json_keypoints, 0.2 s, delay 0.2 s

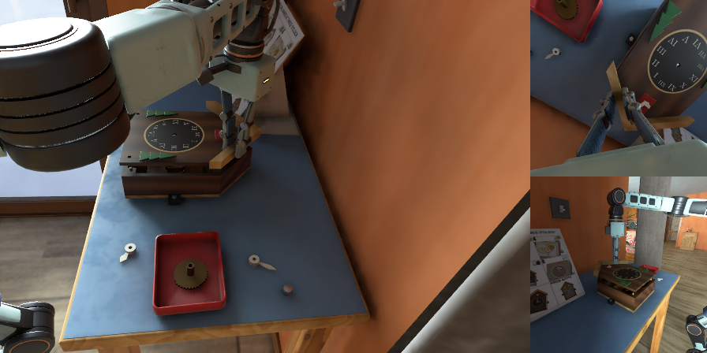R 604 161 116, 0 0 -100, -64 76 0, 16. Camera 426 -377 540, 32 68 -66, 94 -32 13
{"arm": {"points": [604.0, 161.1, 236.3, 615.3, 147.0, 116.3, 592.1, 174.6, 116.3]}}

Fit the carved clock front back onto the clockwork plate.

{"arm": {"points": [603.2, 160.4, 226.1, 609.1, 153.1, 106.1, 596.2, 168.4, 106.2]}}
